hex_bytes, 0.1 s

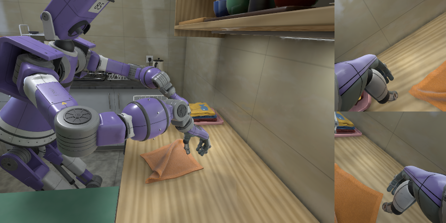R 119 425 640, -3 100 7, 94 0 34, 29, tips 15 25 124, 21 69 125, 4 69 125, -13 69 122. L 84 415 911, 1 100 -8, -99 0 -10, 29, tips 15 -25 124, 21 -68 125, 4 -69 126, -13 -70 121. Base. Camera 528, 1 38 92, 100 -4 0

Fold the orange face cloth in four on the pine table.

80381180D800800800BCC80082C7F38007ED7F98007EE7F98017F17FF8077FF8047FA800846BD88057CD7F97FB8197F98008137F9800800800800800800
